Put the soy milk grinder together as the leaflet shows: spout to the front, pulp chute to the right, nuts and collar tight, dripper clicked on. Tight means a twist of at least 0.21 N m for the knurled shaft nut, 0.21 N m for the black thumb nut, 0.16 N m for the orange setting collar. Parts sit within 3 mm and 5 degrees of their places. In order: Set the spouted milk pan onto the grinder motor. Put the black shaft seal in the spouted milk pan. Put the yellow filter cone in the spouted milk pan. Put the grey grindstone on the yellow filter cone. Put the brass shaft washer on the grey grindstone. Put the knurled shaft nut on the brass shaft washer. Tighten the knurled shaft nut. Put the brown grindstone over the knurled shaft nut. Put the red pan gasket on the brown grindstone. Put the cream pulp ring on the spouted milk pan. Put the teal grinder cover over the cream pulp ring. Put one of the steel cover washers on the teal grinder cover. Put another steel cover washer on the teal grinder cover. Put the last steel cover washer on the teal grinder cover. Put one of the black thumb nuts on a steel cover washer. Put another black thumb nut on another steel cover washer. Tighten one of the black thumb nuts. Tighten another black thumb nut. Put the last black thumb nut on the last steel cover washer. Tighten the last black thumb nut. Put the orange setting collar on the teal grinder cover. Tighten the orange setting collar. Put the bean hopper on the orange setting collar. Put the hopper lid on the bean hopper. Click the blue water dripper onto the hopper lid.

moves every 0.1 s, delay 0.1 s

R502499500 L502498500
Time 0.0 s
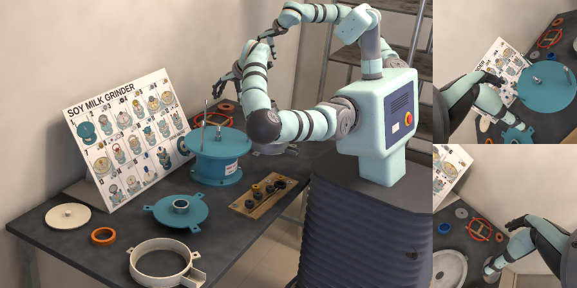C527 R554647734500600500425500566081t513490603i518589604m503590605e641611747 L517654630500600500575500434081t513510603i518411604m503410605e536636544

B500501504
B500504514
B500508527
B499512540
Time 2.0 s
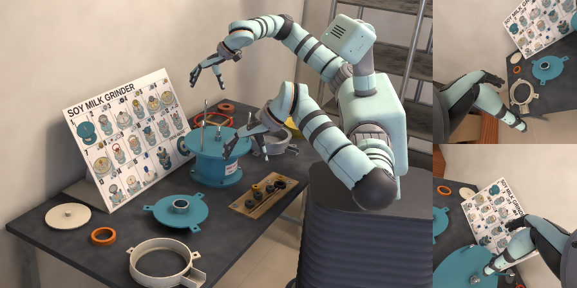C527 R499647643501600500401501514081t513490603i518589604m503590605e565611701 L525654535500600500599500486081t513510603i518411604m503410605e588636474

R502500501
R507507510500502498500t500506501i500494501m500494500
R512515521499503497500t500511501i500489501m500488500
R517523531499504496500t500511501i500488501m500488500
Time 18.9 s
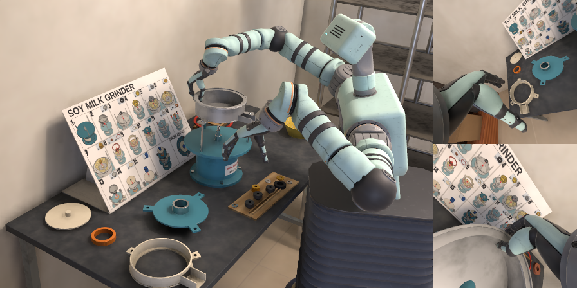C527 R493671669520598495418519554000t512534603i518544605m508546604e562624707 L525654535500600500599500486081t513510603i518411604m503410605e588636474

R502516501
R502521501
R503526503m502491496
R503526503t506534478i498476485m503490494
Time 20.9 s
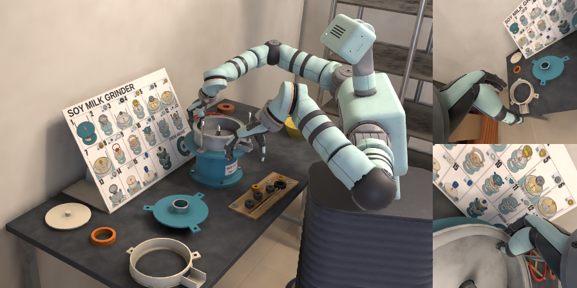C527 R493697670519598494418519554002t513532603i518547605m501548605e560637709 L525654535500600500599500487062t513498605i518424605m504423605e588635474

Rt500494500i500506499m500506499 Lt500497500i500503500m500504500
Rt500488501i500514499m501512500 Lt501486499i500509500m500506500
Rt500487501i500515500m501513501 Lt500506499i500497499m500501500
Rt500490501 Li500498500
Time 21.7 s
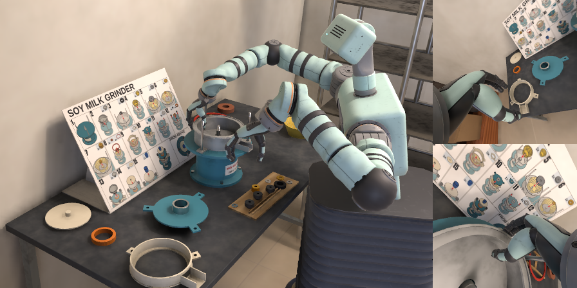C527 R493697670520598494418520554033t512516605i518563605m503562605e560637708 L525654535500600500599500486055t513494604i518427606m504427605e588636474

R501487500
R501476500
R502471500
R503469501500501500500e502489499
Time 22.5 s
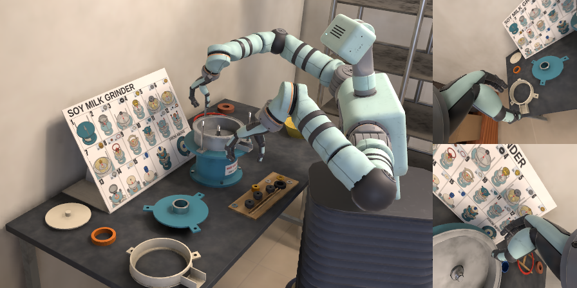C527 R498672673519598494418519554034t512516605i518563605m503562605e567624712 L525654535501600500599500486055t513494604i518427606m504427605e588636474

R539464524
R542470526
R537477523
R529484518
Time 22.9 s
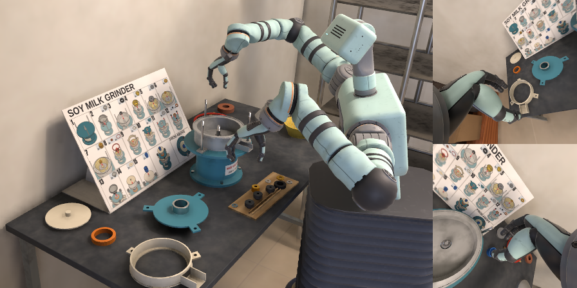C527 R514659683519598494418519554034t512516605i518563605m503562605e582618722 L525654535500600500599500486055t513494604i518427606m504427605e588636474

R517491510
R506497503
hold
hold
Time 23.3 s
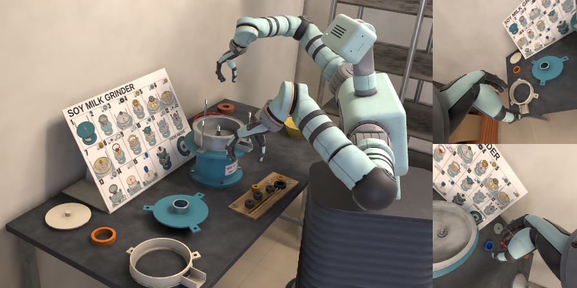C527 R518657686520598494418520554034t512516605i518563605m503562605e586617724 L525654535501600500599500486055t513494604i518427606m504427605e588636474

hold
hold
L503498500
L503497500
hold
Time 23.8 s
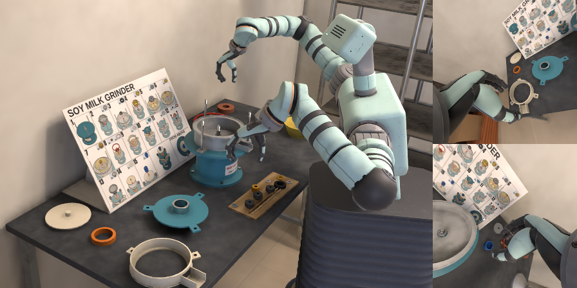C527 R518657686520598494418520554034t512516605i518563605m503562605e586617724 L525653535500600500599500486055t513494604i518427606m504427605e588636474

L502498500
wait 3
L501499500
L500501501501501500500
L499503504503502500500e496508499
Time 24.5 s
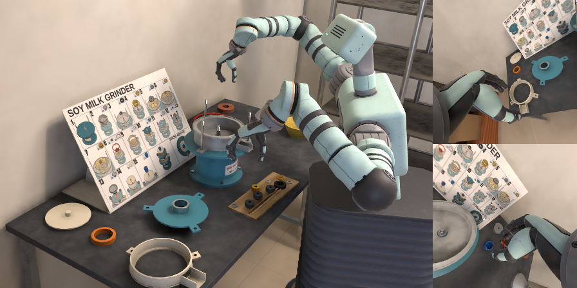C527 R518657686520598494418520554034t512516605i518563605m503562605e586617724 L525654535500600500599500486055t513494604i518427606m504427605e588636474

L498505508505503500500e492514499
L497507512506505500500e489515501
L496509518507507500500e486519501
L496511526508509500500e479521504
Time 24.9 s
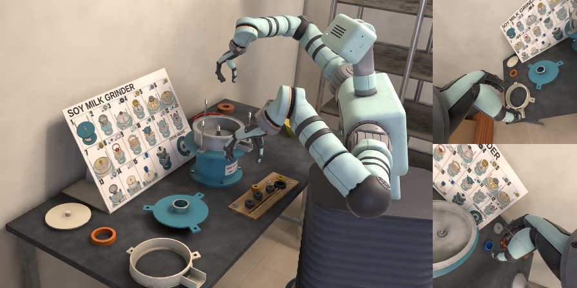C527 R518657686520598494418520554034t512516605i518563605m503562605e586617724 L524657540501600508598501480055t513494604i518427606m504427605e583643474

L497511534508512500500e474523508
R501498501 L498509542508515500500e468520513
L502507550507518500500e462518518
L507506557506520501500e458514524
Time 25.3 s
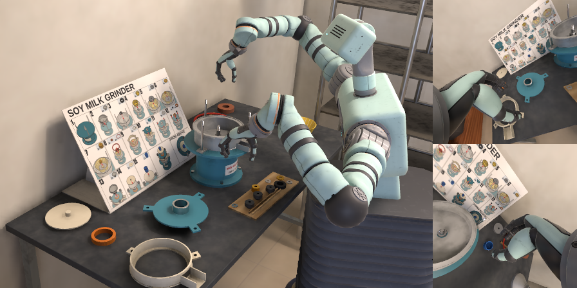C527 R518657686520598494418520554034t512516605i518563605m503562605e587617724 L522662556504598519592503461055t513494604i518427606m504427605e569651479

L512505561504522502500e457507529
L519503562501523503500e458499531
L524503558499523504500e461492535
L528503553497523504500e465486535
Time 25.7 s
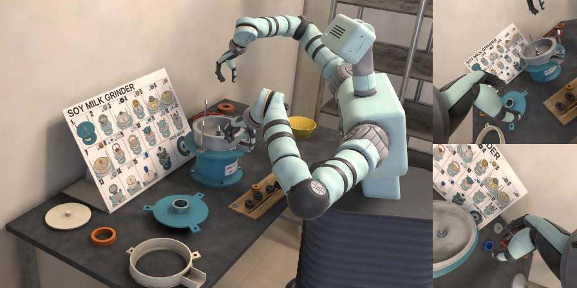C527 R518657686520598494418520554034t512516605i518563605m503562605e587617724 L527665583508598519574507433055t513494604i518427606m504427605e551649492

L529504545496521505500e471482535
L527506537495519505500e477480533
L525507528494516505500e482480530
L521506520494513505500e487481525
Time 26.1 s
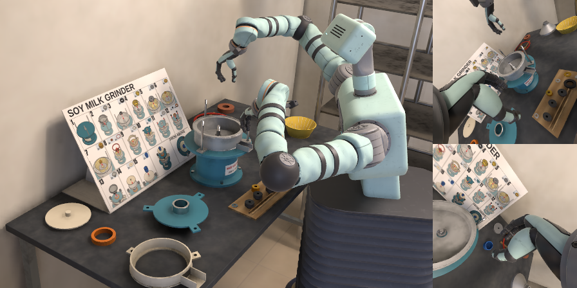C527 R518657686520598494418520554034t512516605i518563605m503562605e587617724 L538668601505600508550504414055t513494604i518427606m504427605e539640507

L516505514495510504500e491485519
L511503509497507503500e495489513
L507501504498504502500e498493508
hold
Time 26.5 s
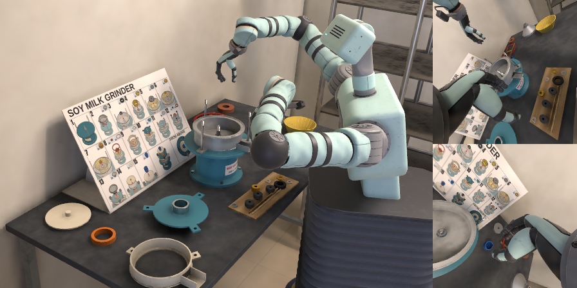C527 R518657686520598494418520554034t512516605i518563605m503562605e587617724 L543671607500600500538500408055t513494604i518427606m504427605e537634513

hold
hold
hold
hold
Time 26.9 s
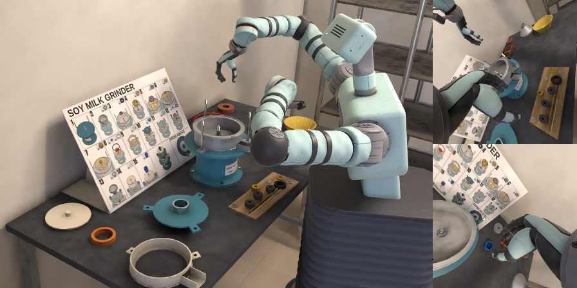C527 R518657686520598494418520554034t512516605i518563605m503562605e587617724 L544671607500600500537500407055t513494604i518427606m504427605e537634513

hold
L501499499
L500499499
L500499499
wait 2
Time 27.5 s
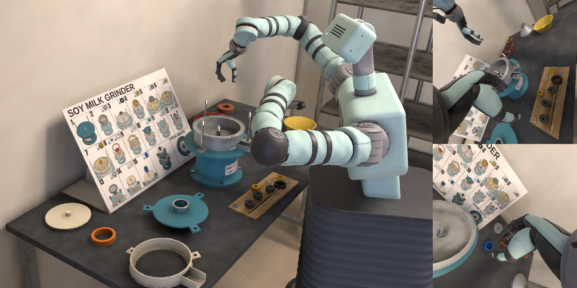C527 R518657686520598494418520554034t512516605i518563605m503562605e587617724 L543671607500600500537500407055t513494604i518427606m504427605e537634513

L507509506
L513521514
L516529519
L519533521
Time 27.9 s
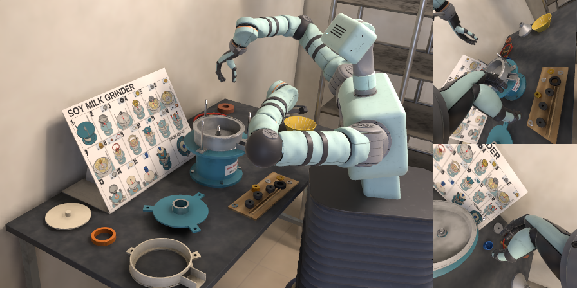C527 R518657686520598494418520554034t512516605i518563605m503562605e587617724 L547679612500600499538500407055t513494604i518427606m504427605e533639520

L520535522
L520535522501499500500
L520535522
L520535522
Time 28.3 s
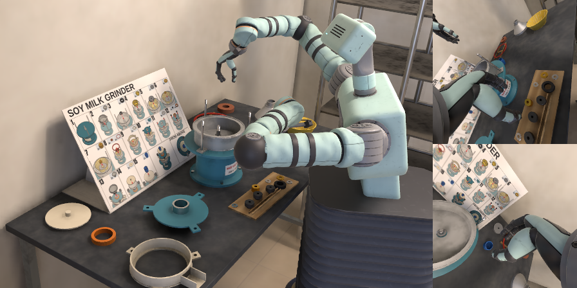C527 R518657686520598494418520554034t512516605i518563605m503562605e587617724 L555695622500600500538500408055t513494604i518427606m504427605e528650536

L520535521
L520535521
L520535522
L519533521
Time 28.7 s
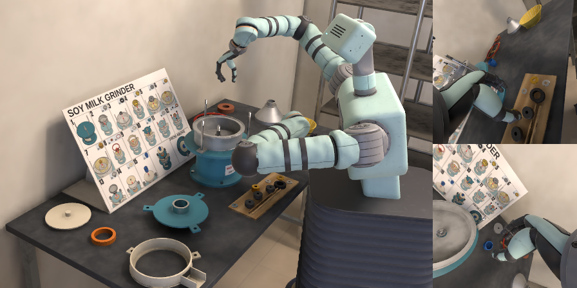C527 R518657686520598494418520554034t512516605i518563605m503562605e587617724 L564712633500600500538500408055t513494604i518427606m504427605e529665550

L515527516
L511519511
L506509506
hold
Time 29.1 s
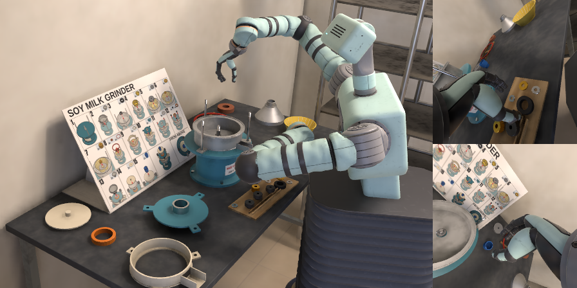C527 R518657687520598494418520554034t512516605i518563605m503562605e587617724 L568721638500600500538500408055t513494604i518427606m504427605e532673557

L501499499
hold
L501501499
L500511499500502500500
L499521499500504500500
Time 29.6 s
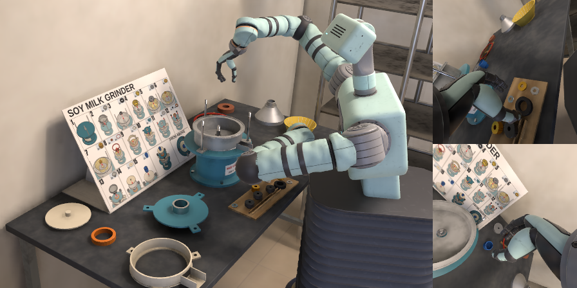C527 R518657686520598494418520554034t512516605i518563605m503562605e587617724 L568722639500600500538500407055t513494604i518427606m504427605e533675556

L500524498500504500500
L500523498
L501520499
L501515499
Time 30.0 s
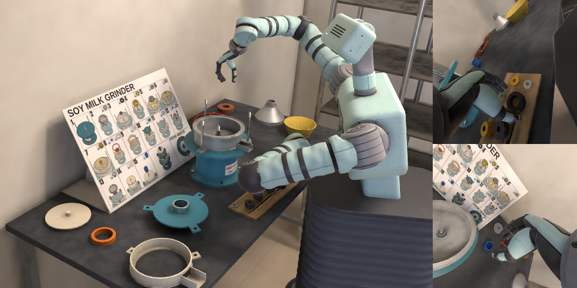C527 R518657686520598494418520554034t512516605i518563605m503562605e587617724 L568733638500600500534500406055t513494604i518427606m504427605e536682554

L501507499
L501501499
hold
Lt500497500i500502500m500503500
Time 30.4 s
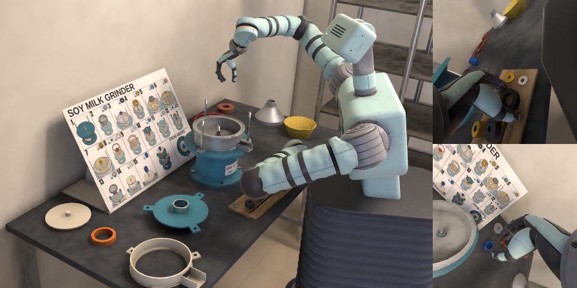C527 R518657686520598494418520554034t512516605i518563605m503562605e587617724 L568736638500600500534500406054t513494604i518427606m503427605e536683554

Lt500494500i500504500m500505500
hold
Lt500495500i500504500m500505500
Lt500496500i500504500m500505500
Lt500496500i500504500m500505500
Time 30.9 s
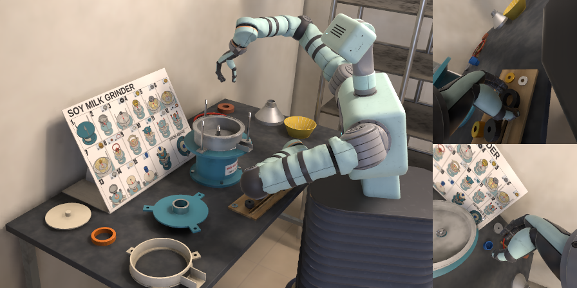C527 R518657686520598494418520554034t512516605i518563605m503562605e587617724 L568736638500600500534500406044t513488604i518430606m503433605e536683554

Lt500496500i500504500m500505500
Lt500496500i500505500m500505500
Lt500501500m500499500
Li500505500m500499500
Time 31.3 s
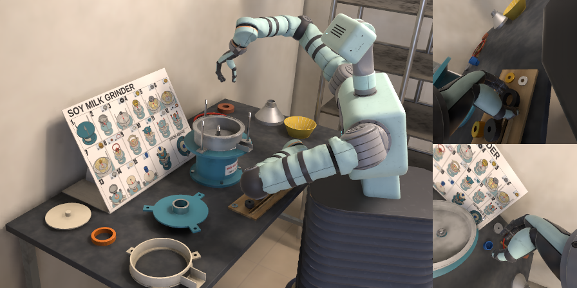C527 R518657686520598494418520554034t512516605i518563605m503562605e587617724 L568736638500600500534500406040t513487605i518434606m503435605e536683554

Li500505500
Li500506500
Li500506500
Li500507500
Lt500497500i500503499m500501500
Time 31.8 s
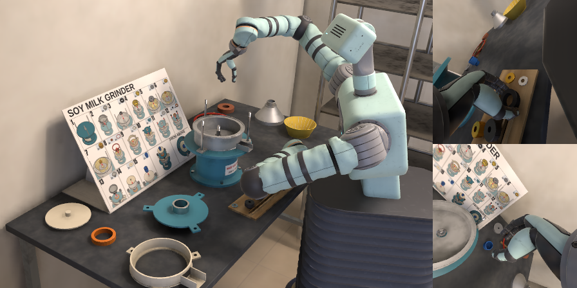C527 R518657687520598494418520554034t512516605i518563605m503562605e587617724 L568736638500600500534500406040t513488605i518437606m503435605e536683554

Lt500492499i500505498m500502499
hold
Li500505499m500502499
Lm500502500
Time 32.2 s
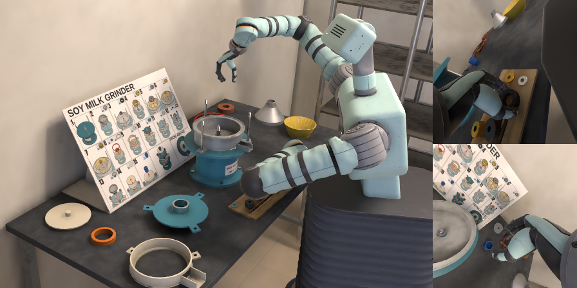C527 R518657686520598494418520554034t512516605i518563605m503562605e587617724 L568736638500600500534500406037t513486604i518438605m503436604e536683554

hold
hold
L501487499
L499474499
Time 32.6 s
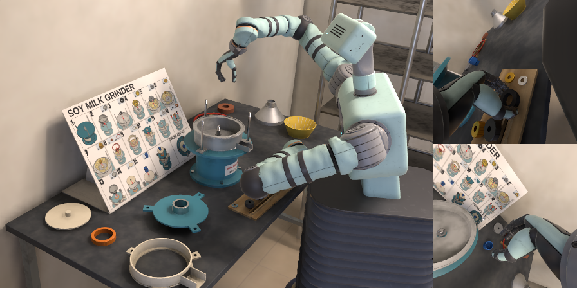C527 R518657686520598494418520554034t512516605i518563605m503562605e587617724 L568734638500600500534500406036t512486604i518438605m503437605e536682554

L493466496t501493500i500505500
L486461494
L477457492
L470453492500499500500
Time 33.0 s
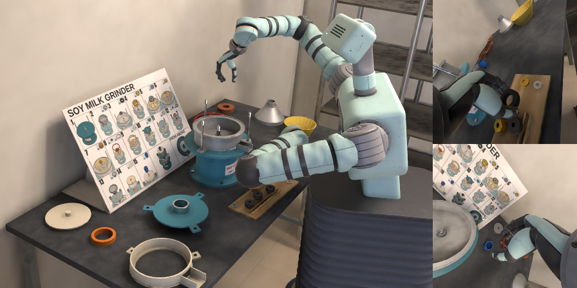C527 R518657687520598494418520554034t512516605i518563605m503562605e587617724 L561718636500600500534500406035t513485605i518438606m503437605e531670550

L467452494
L465453497
L462455501
L461458505500499500500
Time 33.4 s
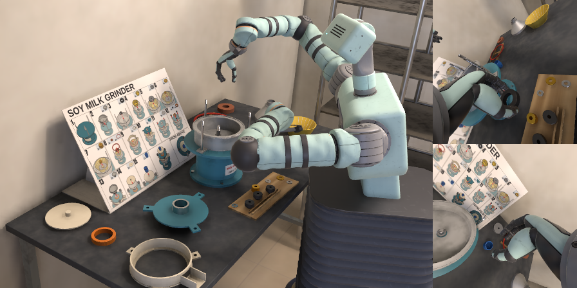C527 R518657686520598494418520554034t512516605i518563605m503562605e587617724 L546698635500600500535500406035t513485605i518438606m503437605e528652543

L460460511
L458464516500499500500
L458470523
L459477530501499501500
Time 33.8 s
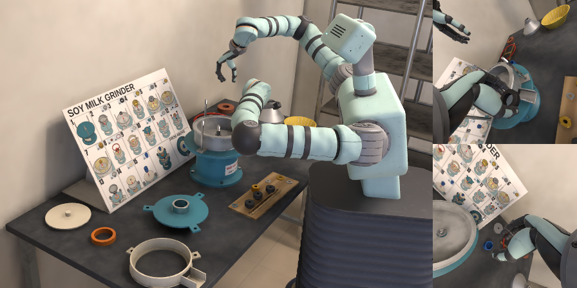C527 R518657686520598494418520554034t512516605i518563605m503562605e587617724 L527682642501600500536499407035t513485605i518438606m503437605e527643546

L463489538501498501500
L469501541
L479511532
L489519520
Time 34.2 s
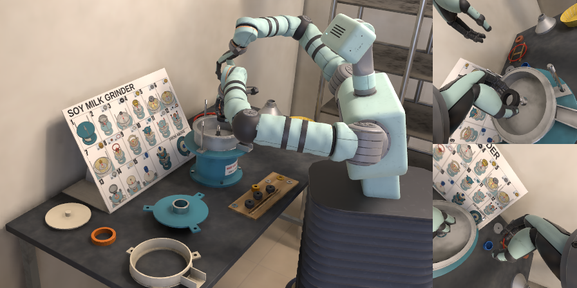C527 R518657687520598494418520554034t512516605i518563605m503562605e587617724 L512682658501600500537499407035t513485605i518438606m503437605e529644563

L496523509
L501524502
L502523499
L502520499
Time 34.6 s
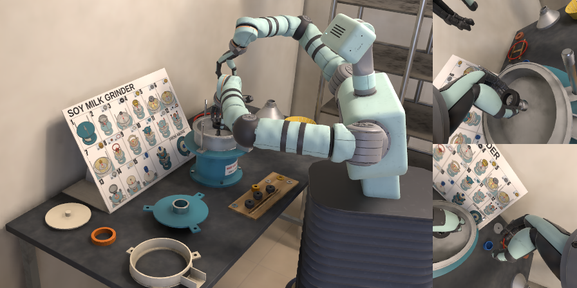C527 R518657686520598494418520554034t512516605i518563605m503562605e587617724 L511692660500600500537500407035t513485605i518438606m503437605e530651565

L501512499
hold
hold
hold
hold
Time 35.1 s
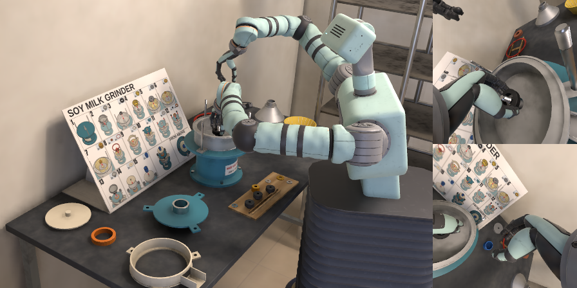C527 R518657686520598494418520554034t512516605i518563605m503562605e587617724 L511695660500600500537500407037t513486605i518438606m503437605e530653565

hold
L501499498
hold
Lt502492499i499506499
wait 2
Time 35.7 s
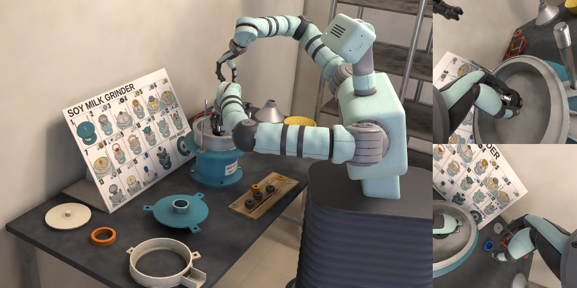C527 R518657686520598494418520554034t512516605i518563605m503562605e587617724 L511696660500600500537500407037t514486605i518438606m503437605e530653565

L501499499500500499500
L501500499500500498500
L501503499
L501505499
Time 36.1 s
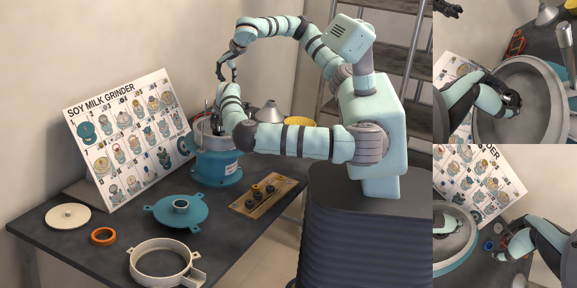C527 R518657687520598494418520554034t512516605i518563605m503562605e587617724 L511697660502600500537499407037t514486605i518437606m503437605e530654565

L501506499
L501507499
L501507499t500492499
L501506498
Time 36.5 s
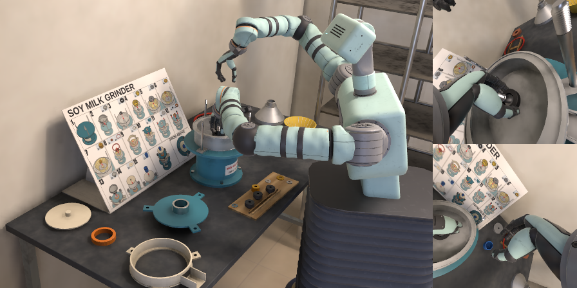C527 R518657686520598494418520554034t512516605i518563605m503562605e587617724 L511700660502600500537499407037t514486605i518438606m503437605e530656565

L501503498
hold
L501498499
hold
Rt500502499i500498500m500498500 Lt500494499i500504499
Rt501506499m500499500 L501498499500499500500t500498500i500501500m500501500
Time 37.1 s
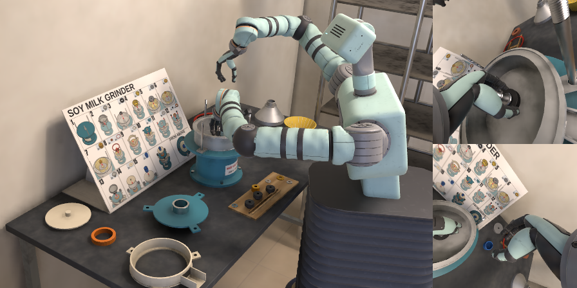C527 R518657687520598494418520554033t512517605i518562605m503562605e587617724 L511702660502600500537499407037t513487605i518437606m503437605e530657565

R501498499500499500500t500501500i500499500m500499500 Lt500501500i500499500m500499500
Rt500503500i500499500 Lt500501500i500499500m500498500
Rt500498500 Lt500502500i500498500m500498500
Lt500502500i500498500m500497500
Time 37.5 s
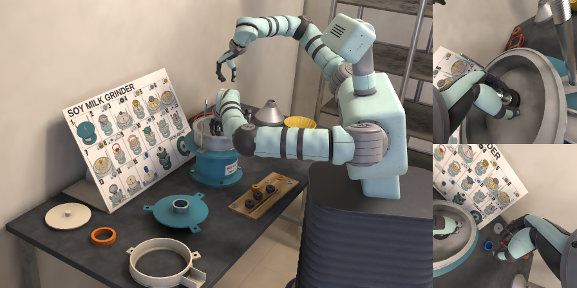C527 R518657687520598494418520554028t513520604i518561605m503561605e587617724 L511701660502600500538499408041t513488605i518436606m503435605e530657565

Lt500505500i500493500m500494500
Lt500506500i500492500m500493500
hold
hold
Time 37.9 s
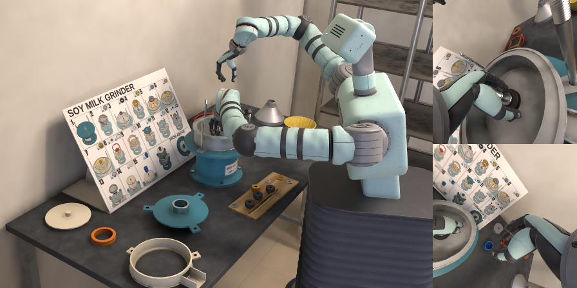C527 R518657687520598494418520554030t513518604i518560605m503561605e587617724 L511701660502600500538499408053t513494605i518428606m503428605e530657565

L501497499t500501499
L501487499
L501476498
L501465494t499500500
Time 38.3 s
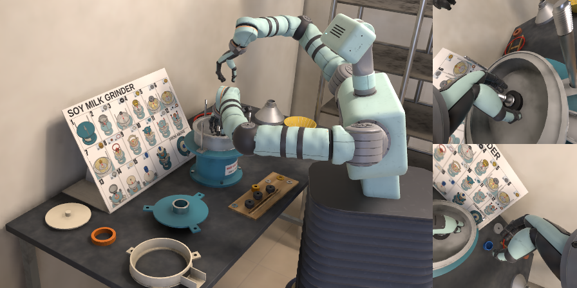C527 R518657687520598494418520554030t513518604i518560605m503561605e587617724 L511697660502600500538499408055t513494604i518427606m503427605e530654565

L502458488
L504462476
L505471464500501499500
L505483454
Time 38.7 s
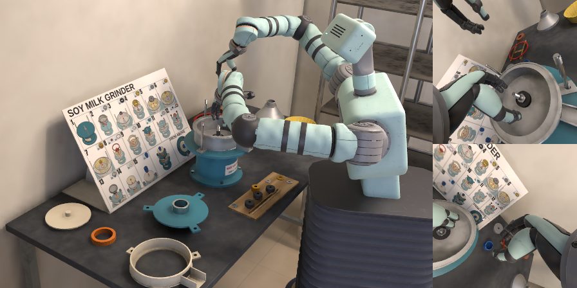C527 R518657687520598494418520554030t513518604i518560605m503561605e587617724 L512681651502600501538500407055t512494604i518427606m503427605e528645555

L506495448
L506504447
L506510447
L507514448
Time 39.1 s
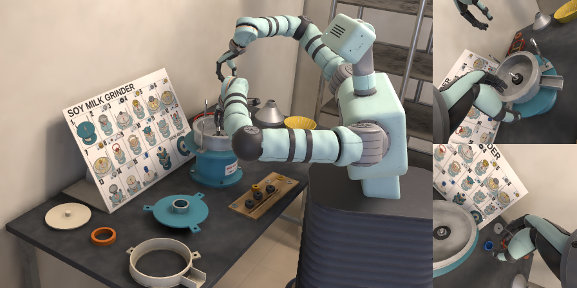C527 R518657686520598494418520554030t513518604i518560605m503561605e587617724 L515682628502600501538500407055t512494604i518427606m503427605e529646533

L507516449
L506518449
L506518451
L505516459
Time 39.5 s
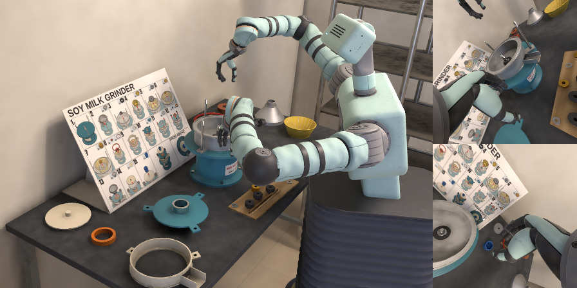C527 R518657686520598494418520554030t513518604i518560605m503561605e587617724 L518690606502600501538500407055t512494604i518427606m503427605e536650511

L504513469
R501499500501501500500 L503507482
hold
L501500500499500500500
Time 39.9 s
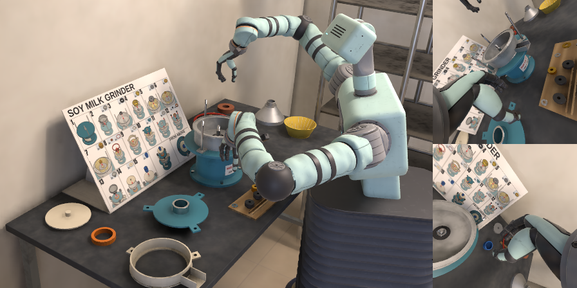C527 R518657686520598495418519555030t513518604i518560605m503561605e587617724 L519694598502600501537500407055t512494604i518427606m503427605e541651504

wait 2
L501498499
hold
R501498499
hold
